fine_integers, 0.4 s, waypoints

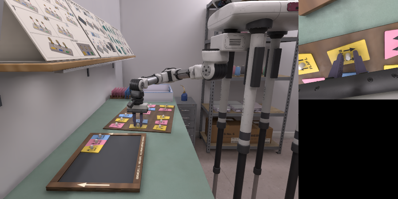R 647 13 24, 0 0 -100, 99 -14 0, 25. Base. Camera 553 1024 410, 3 -97 -23, -100 -3 -1
64716,1348,2371,-23754,-20555,38,2521,0,0,0

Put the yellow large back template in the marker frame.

64710,1348,2624,-23756,-20561,36,0,-9,-17,-1
